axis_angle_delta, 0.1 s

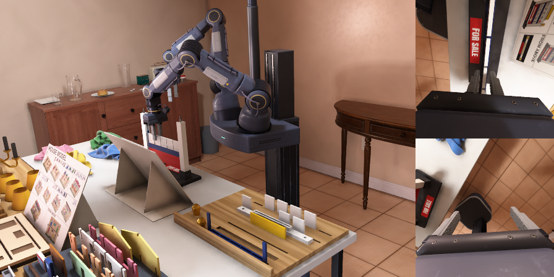R 269 -412 297, 0 0 -100, -52 -85 0, 110. L 452 -100 178, 0 0 -100, 93 36 0, 20. Base. Camera 865 1778 737, -32 -90 -29, -93 35 -7

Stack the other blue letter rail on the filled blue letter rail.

right position: 0.0 0.0 0.0; rotation: -0.73 -0.68 -0.02 0.1
left position: 0.1 0.3 3.0
base: 0.0 0.0 0.0
